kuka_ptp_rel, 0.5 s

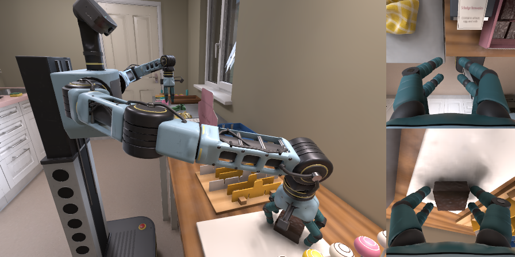R joints 85 56 -96 43 108 -71 -141, 584 -510 36, 23 16 -96, -57 82 0, 71, tips 19 -44 131, 19 44 131, -19 44 131, -19 -43 131. L joints 112 81 -91 126 -74 105 -42, 357 304 201, 0 0 -100, 0 -100 0, 28, tips 19 22 131, 19 -22 131, -19 -22 131, -19 22 131. Torso joints 663. Base. Camera 263 -785 420, 21 91 -35, 98 -22 1

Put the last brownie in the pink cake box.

R: PTP_REL {A1 0.07, A2 0.28, A3 -0.05, A4 0.83, A5 -0.18, A6 0.15, A7 0.55}
R: GRIP(64.5)
R: SET_thumb({thumb_x 0.0, thumb_y 6.2, thumb_z 0.0})
R: SET_index({index_x 0.0, index_y -5.4, index_z 0.0})
R: SET_middle({middle_x 0.0, middle_y -4.4, middle_z 0.0})
R: SET_ring({ring_x 0.0, ring_y 5.4, ring_z 0.0})
